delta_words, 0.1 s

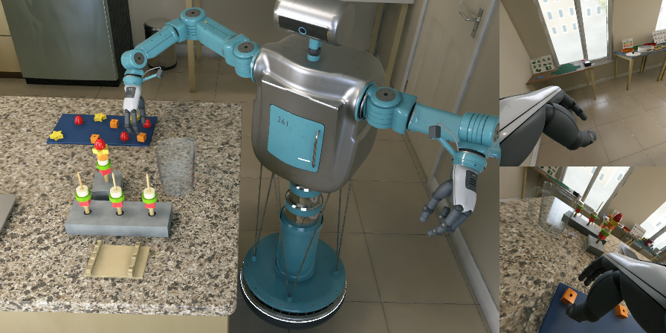R -345 925 1384, 14 99 -3, -22 1 -98, 49, tips 15 15 124, 21 79 126, 4 79 125. L 398 700 712, -50 87 -6, -12 0 99, 14, tips 15 -27 124, 15 -67 125, 7 -44 74. Base. Camera 991, 2 62 79, 100 -4 0

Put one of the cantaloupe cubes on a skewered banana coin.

R down 6 tipaway 0 open 1t500500500i500500500m500500500 L right 0 open 1t500500500i500501500m500500500 B500500500
